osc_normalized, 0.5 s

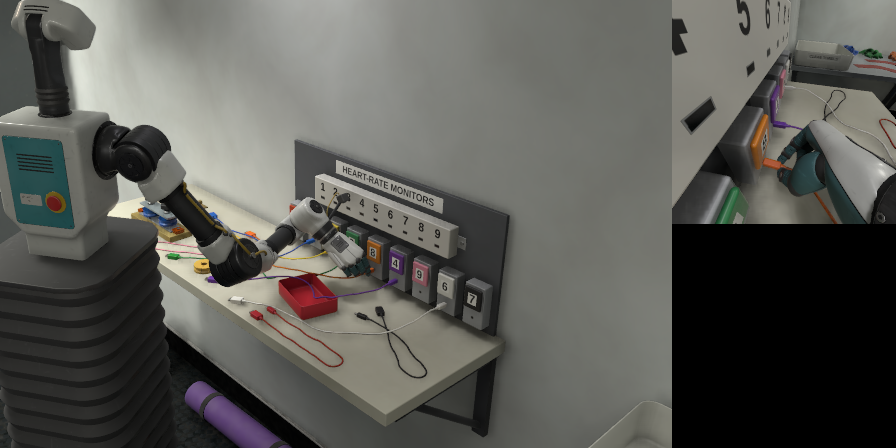R 393 -599 914, 39 -36 -85, -68 -74 0, 0, tips 9 38 123, 16 56 125, 7 45 63, -10 43 56, -22 42 51. Base. Camera -1326 -928 1829, 89 21 -41, 24 -97 1

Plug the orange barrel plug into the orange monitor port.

[0.026, -0.007, 0.005, 0.002, -0.007, -0.028, 1.00, 0.000, 0.000, 0.000, 0.004, -0.010, -0.009, 0.000, 0.000, 0.000, 0.000, 0.000, 0.000, 0.000, 0.000, 0.000, 0.000, 0.000, 0.000]
